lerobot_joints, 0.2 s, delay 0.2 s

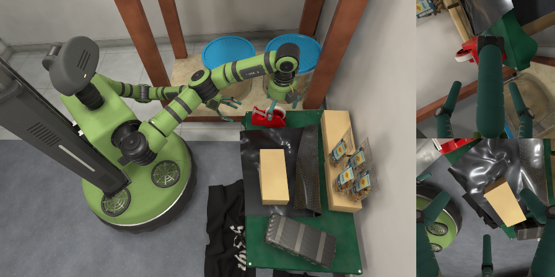R joints 98 -7 67 62 -85 -115 80, 538 -391 277, 0 0 -100, 71 -71 0, 102. L joints 36 7 -54 89 41 -35 -89, 532 -182 72, 46 -82 -34, -31 22 -93, 92. Torso joints 129. Camera 61 -689 984, 25 46 -85, 75 -65 -12
{"right_j1.pos": 97.9, "right_j2.pos": -7.3, "right_j3.pos": 66.6, "right_j4.pos": 61.5, "right_j5.pos": -85.1, "right_j6.pos": -115.1, "right_j7.pos": 80.2, "right_grip.pos": 100, "left_j1.pos": 35.8, "left_j2.pos": 6.7, "left_j3.pos": -53.8, "left_j4.pos": 89.3, "left_j5.pos": 41.2, "left_j6.pos": -35.4, "left_j7.pos": -89.0, "left_grip.pos": 90, "t1.pos": 128.9}

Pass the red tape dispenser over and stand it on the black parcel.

{"right_j1.pos": 98.2, "right_j2.pos": -7.4, "right_j3.pos": 67.1, "right_j4.pos": 61.4, "right_j5.pos": -85.6, "right_j6.pos": -114.9, "right_j7.pos": 80.3, "right_grip.pos": 100, "left_j1.pos": 42.5, "left_j2.pos": -0.6, "left_j3.pos": -55.2, "left_j4.pos": 78.7, "left_j5.pos": 34.2, "left_j6.pos": -38.0, "left_j7.pos": -89.6, "left_grip.pos": 90, "t1.pos": 128.4}
